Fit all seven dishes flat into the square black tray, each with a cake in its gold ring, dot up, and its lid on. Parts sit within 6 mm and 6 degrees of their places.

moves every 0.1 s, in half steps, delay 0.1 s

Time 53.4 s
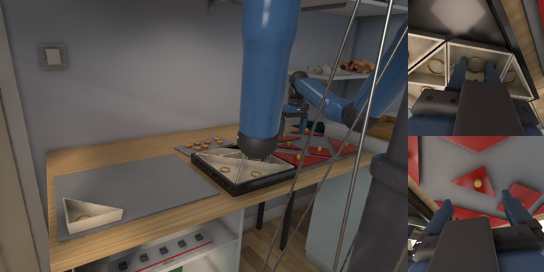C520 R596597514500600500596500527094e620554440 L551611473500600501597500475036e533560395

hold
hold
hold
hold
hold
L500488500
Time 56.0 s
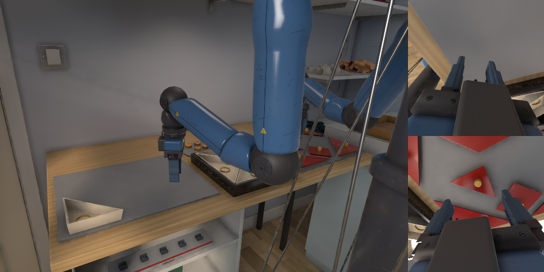C520 R596597514500600500596500527094e620554440 L477602420501600501495499600043e536561368

L398502426497426501500
L396500425498426503500
L396500425498426503500
L395502427497426501500
L397504428497428501500
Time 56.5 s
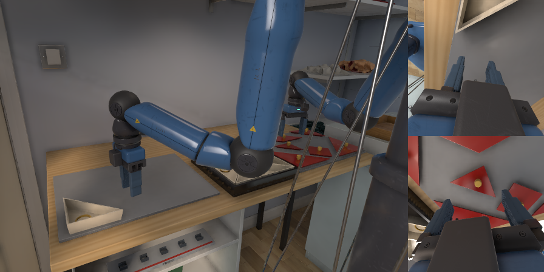C520 R596597514500600500596500527094e620554440 L449602399501600501431500572043e526562376

L403506433499434502500
L415510441499442502500
L439510458499458502500
L464506475499474502500
L482502487499488502500
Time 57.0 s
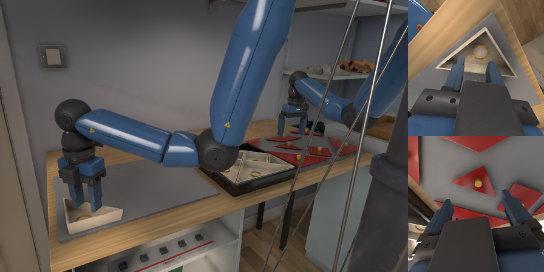C520 R596597514500600500596500527094e620554440 L428604384501600501404500528043e507560377

hold
hold
hold
L499510502
L498520503
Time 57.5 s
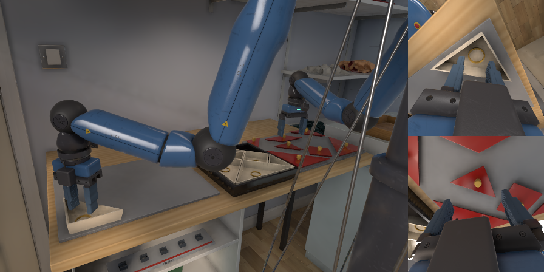C520 R596597514500600500596500527094e620554440 L427605383500600500403500525043e505559377

L499524502
L500526500499500502500
L500522500
L500516500500500500481
L500510500
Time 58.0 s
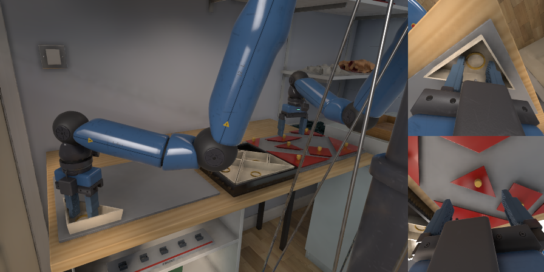C520 R596597514500600500596500527094e620554440 L427611384500600500403500525043e506560377

hold
L500502500
hold
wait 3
L500480500
L502458501
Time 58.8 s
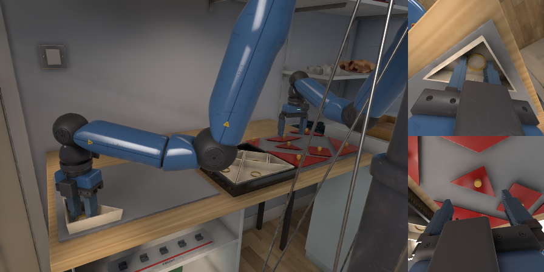C520 R596597514500600500596500527094e620554440 L427612384500600500403500525035e506559377

L509446508500508500500
L522448520500518500500
L543460540500532500500
L562476558498546499500
L576488573498558499500
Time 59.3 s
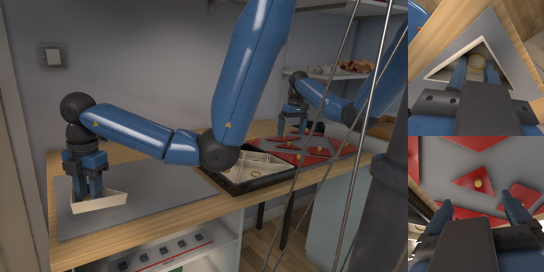C520 R596597514500600500596500527094e620554440 L432600388499600500408499538035e509560378

L586496579501564498500
L588500583501568498500
L590500584501568498500
L590500584501568498500
L588500583501568498500
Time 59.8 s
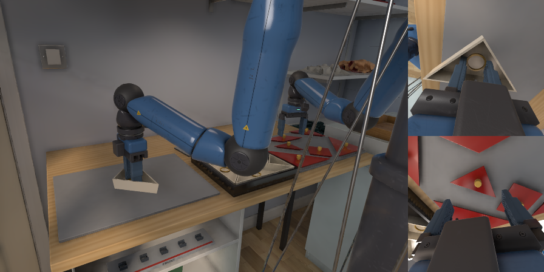C520 R596597514500600500596500527094e620554440 L455599410499600499446500584035e524562377

L588500583501568498500
L590502584501568498500
L590500584501568498500
L590500584501568498500
L590500584501570498500
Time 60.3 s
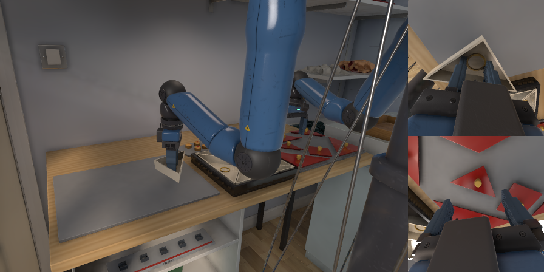C520 R596597514500600500596500527094e620554440 L479599433499600499508501600035e529562374

L589500586501570498500
L589500586501568498500
L589500586501568498500
L590498584499568497500
L590498584499568497500
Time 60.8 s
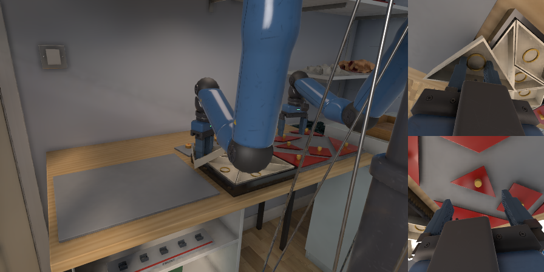C520 R596597514500600500596500527094e620554440 L504599456499600500567501574035e526562382

L589500586501568498500
L589500586501568498500
L589500586501568498500
L589502586501566498500
L582510579501562498500
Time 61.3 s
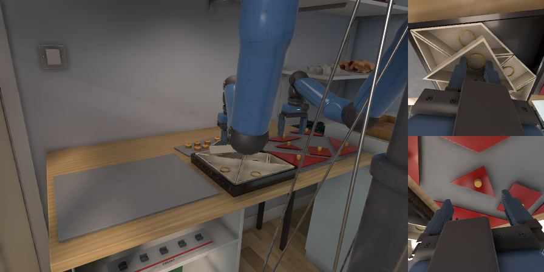C520 R596597514500600500596500527094e620554440 L528599479499600499598501518035e528558401

L570514568501554498500
L549514549501538498500
L531510529501522498500
L514506515503510499500
hold
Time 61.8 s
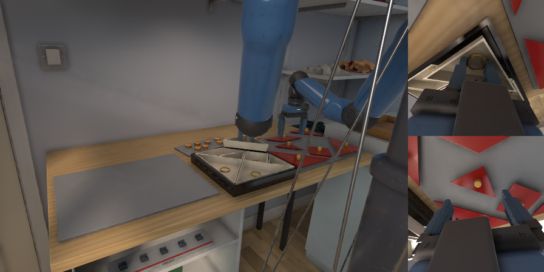C520 R596597515500600500596500527094e620554440 L544602494500600499597500477035e534553416

hold
L500498500500500500500
L500500500
L500508500
L500518500
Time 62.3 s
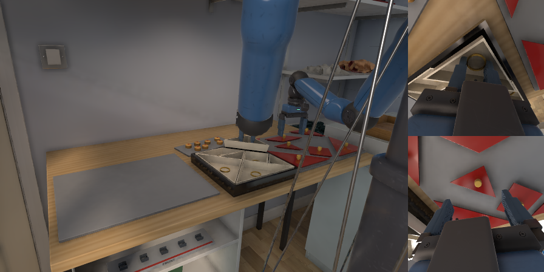C520 R596597514500600500596500527094e620554440 L545603495500600500597500475035e534552416

L500526500
L500530500
L501524498
L501518498
L500510500
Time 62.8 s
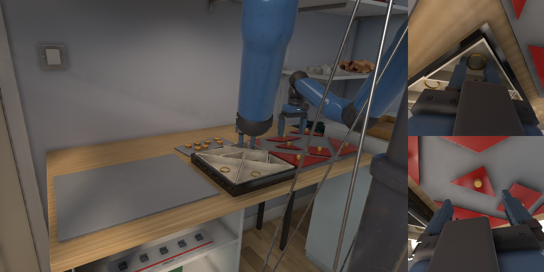C520 R596597514500600500596500527094e620554440 L545610495500600500597500475035e534553416

L500504500500502500510
L500500500500502500508
L500500500
hold
hold
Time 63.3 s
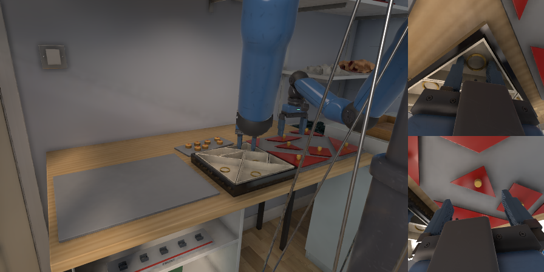C520 R596597514500600500596500527094e620554440 L545611495500600500596500474044e534552416

hold
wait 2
L501466498
L501434498
L500440500
L500462500
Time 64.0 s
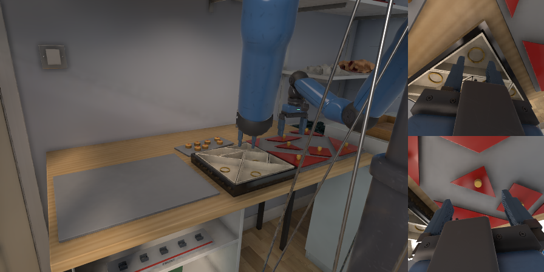C520 R596597514500600500596500527094e620554440 L545603495500600501597500474043e534552416

L500482500
L500494500
hold
hold
B501496500
B504484500
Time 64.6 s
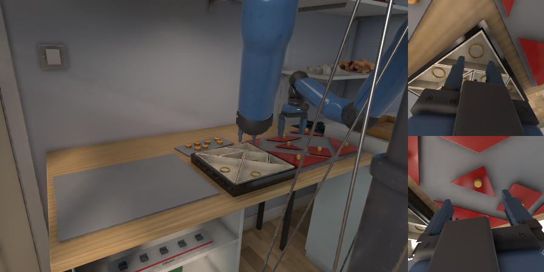C520 R596597514500600500596500527094e620554440 L545599495500600500596500474043e534552417

B508469501
B510459501
B510459501
B507468500
B504484500
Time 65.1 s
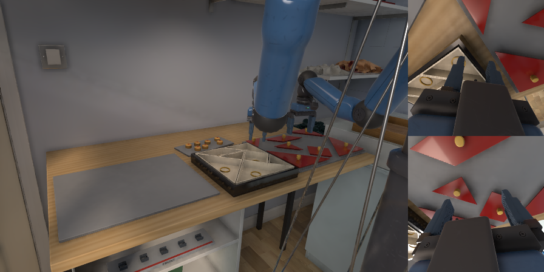C520 R608597521500600500596500528094e634554448 L557599502500600500597500474043e548552425

hold
hold
hold
hold
hold
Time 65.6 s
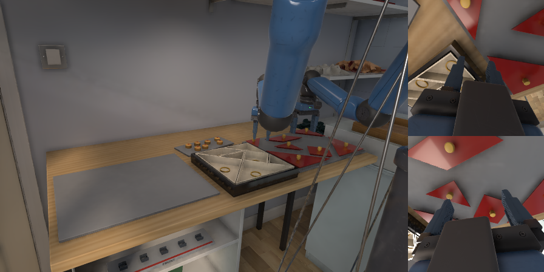C520 R612596524500600500596500528094e638554450 L562599505500600500597500474043e551552426

hold
hold
hold
hold
L487502505502498501500 B500500500
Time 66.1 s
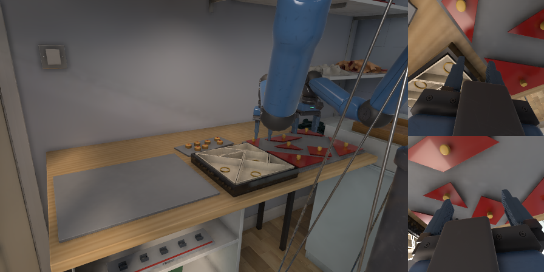C520 R614597525500600500596500528094e638554450 L563599505500600500597500474043e552552427

L476506517502494501494
L454508534504488501500
L432508545507482500500
L411502555510478500500
L399500561513476499500
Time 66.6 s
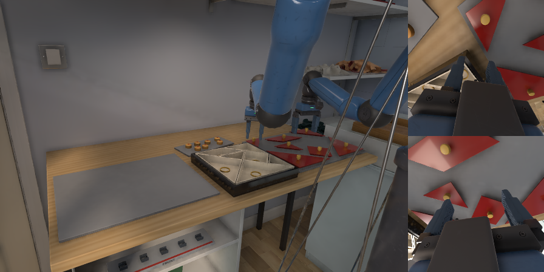C520 R614597525500600500596500528094e638554450 L553601512499600503598501483040e549550430

L396502566513476499500
L398504566512476501500
L410512559510478500500
L423520551510480500500
L443520536508486498500
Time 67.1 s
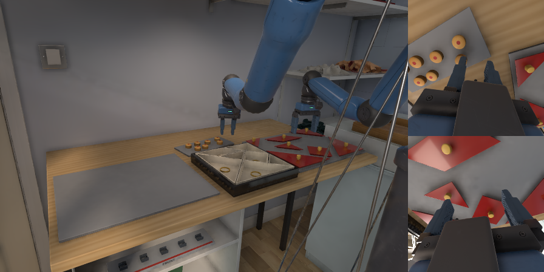C520 R614597525500600500596500528094e638554450 L528602528499599512600501503037e538542442

L466516520506492499500
L484508509
hold
hold
hold
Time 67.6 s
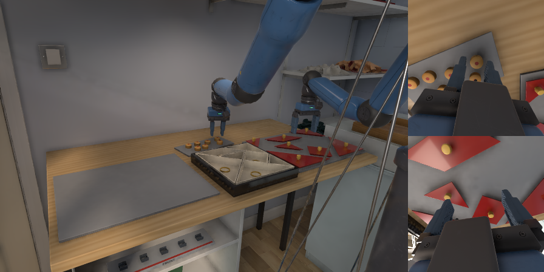C520 R614597525500600500596500528094e638554450 L517606535498599517599499512037e534537447

hold
hold
L502508501
L503516502
L502518501
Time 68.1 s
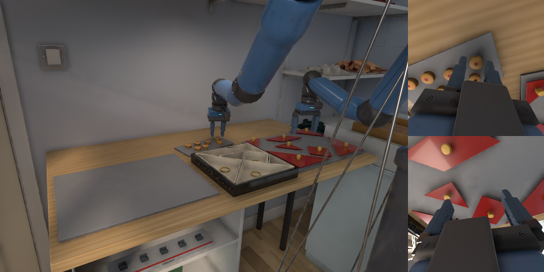C520 R614597525500600500596500528094e638554450 L517607535498599517599500512037e534537448

L502516501500500500491
L500510500
L500504500
L500502500
hold
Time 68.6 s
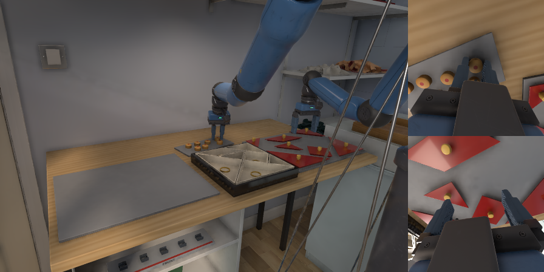C520 R614597525500600500596500528094e638554450 L517611535498599517599500512028e534536449

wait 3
L500500500500500500497
L499500497500500500497
hold
L500498500
hold
hold
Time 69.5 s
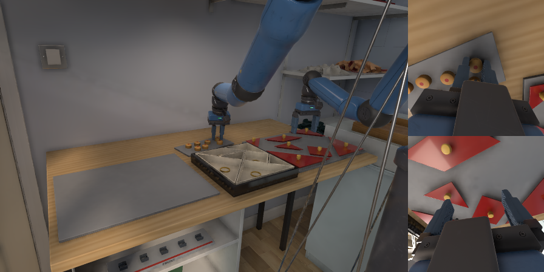C520 R614597525500600500596500528094e638554450 L517611535498599517599500512026e534536449

hold
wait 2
L501478498
L501458498
L506452492500502500500
L515458479500506500500
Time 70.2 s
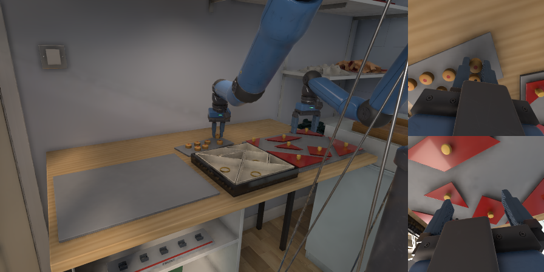C520 R614597525500600500596500528094e638554450 L518606535498599517599500512025e534537448

L529470459500512500500
L543482442499516502500
L554492426499520502500
L562498414498524499500
L566502409498526499500
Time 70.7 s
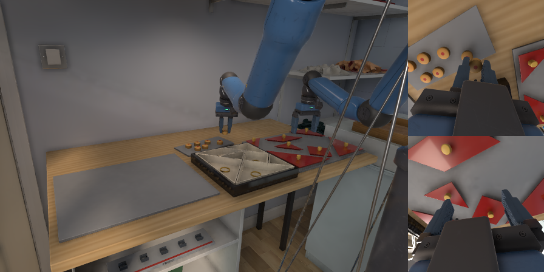C520 R614597525500600500596500528094e638554450 L525599525499599517600500502025e539548434

L565504414500526500500
L559508422500524500500
L548512434498520499500
L535512454498514499500
L519508472498508499500
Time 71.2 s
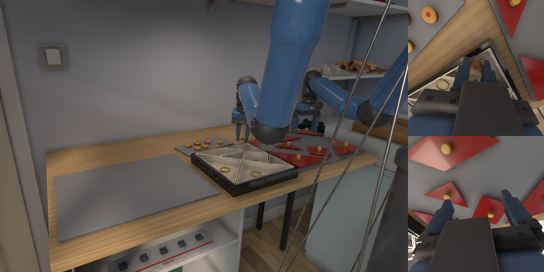C520 R614597525500600500596500528094e638554450 L542600502503598517598501480025e545558413

L509504487
L502502497500502500500
hold
L500500500
hold
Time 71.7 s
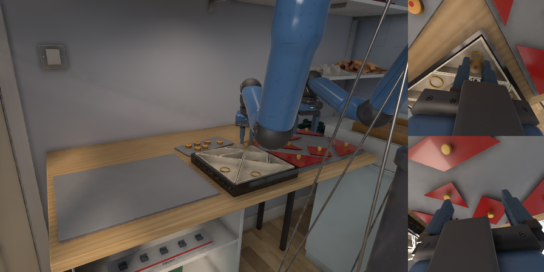C520 R614597525500600500596500528094e638554450 L545601497504599516597500474025e545559409

L501508498
L502520497
L501528498
L500528500
L500522500
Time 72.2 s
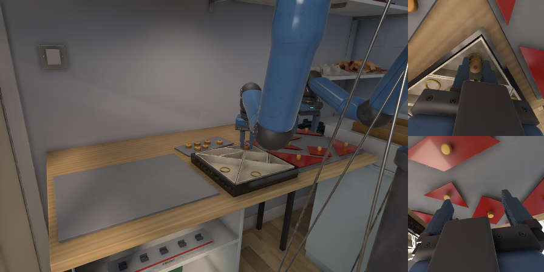C520 R614597525500600500596500528094e638554450 L546605497504599516597500474025e545559408

L500516500
L500510500
L500504500500500500505
L500502500
hold
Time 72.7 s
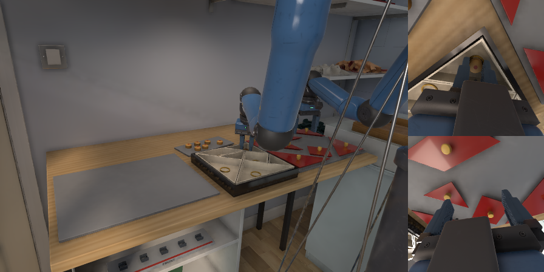C520 R614597525500600500596500528094e638554450 L546609497504599516597500474025e545559408

hold
hold
hold
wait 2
L500474500
L499452502
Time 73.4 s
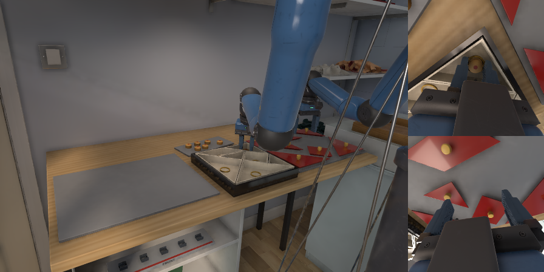C520 R614597525500600500596500528094e638554450 L546609497504599516597500474030e545559408

L492458509498496499500
L483478517496492499507
L465490536493484500500
L447494556488478499500
L432500570486472500500
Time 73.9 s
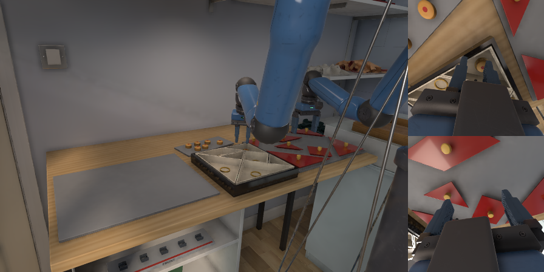C520 R614597525500600500596500528094e638554450 L540601503503599513599499483037e544557415

L426506578487468501500
L431516574489468502500
L441522561489474502500
L457522541493482503500
L476516524498488503500
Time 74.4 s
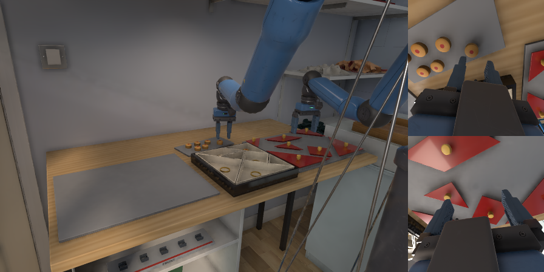C520 R614597525500600500596500528094e638554450 L522605522501600501600499510037e536543441

L490510510499494502500
L498502503
hold
hold
L502506501
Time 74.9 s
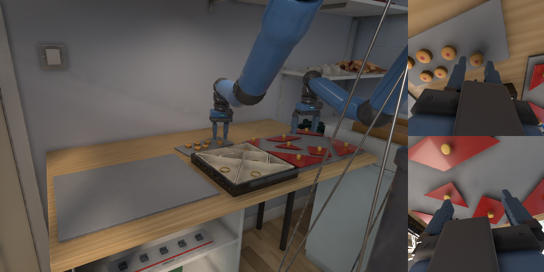C520 R614597525500600500596500528094e638554450 L520607524500600500599500514037e534538446

L501514503502500501500
L502516501
L502514501500500500490
L500508500
L500504500
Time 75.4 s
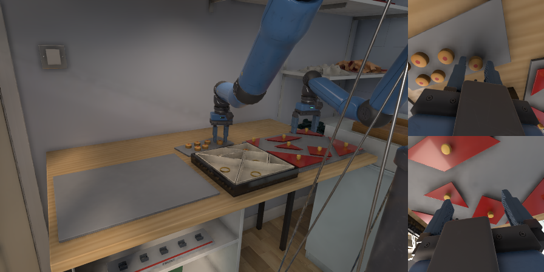C520 R614597525500600500596500528094e638554450 L520611524500600500599500513037e535537447

hold
hold
hold
hold
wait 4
L498498499502500501497
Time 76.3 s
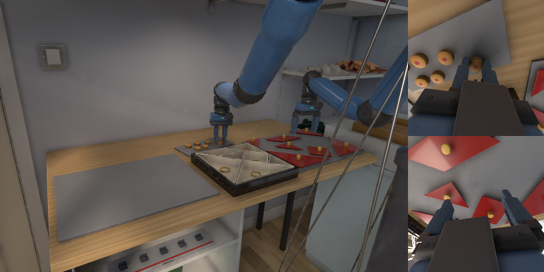C520 R614597525500600500596500528094e638554450 L520611524500600500599500513027e535537447

hold
L500500500
hold
hold
hold
hold
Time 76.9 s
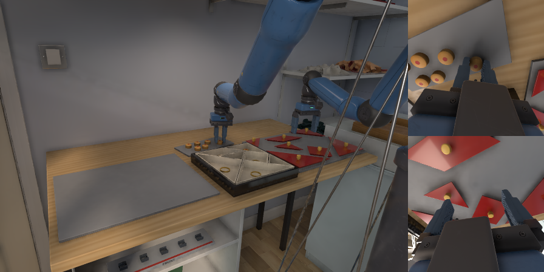C520 R614597525500600500596500528094e638554450 L520611524499600501599501513025e535538447

L500478500
L501462498
L501474498
hold
hold
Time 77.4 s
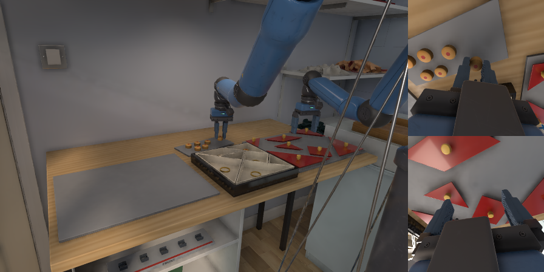C520 R614597525500600500596500528094e638554450 L520606524499600501599501513024e535539445

hold
L508480489
L518462471
L534466444498500499500
L550480418
L561492399
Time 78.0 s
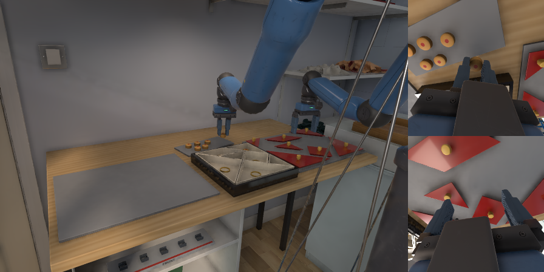C520 R614597525500600500596500528094e638554450 L524600518500600501599500513024e537545438

L567498390
L569502387
L568504389
L563506395
L555510407
